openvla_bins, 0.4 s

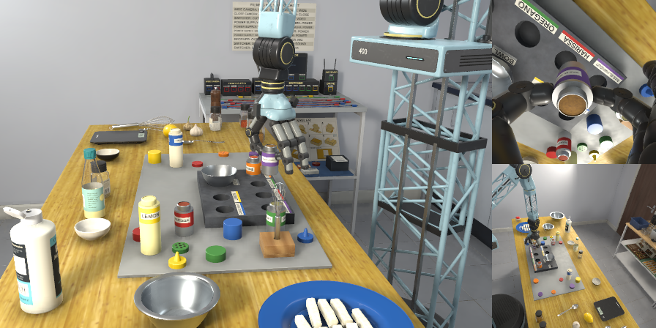R 67 -20 1353, -1 95 31, 68 24 -69, 40, tips 0 -34 158, 30 94 176, 0 29 159, -30 94 176. Base. Camera 1455, 2 -95 -31

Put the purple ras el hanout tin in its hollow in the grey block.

128 181 88 129 81 114 42 128 128 128 128 128 128 128 128 128 128 128 128 128 128 128
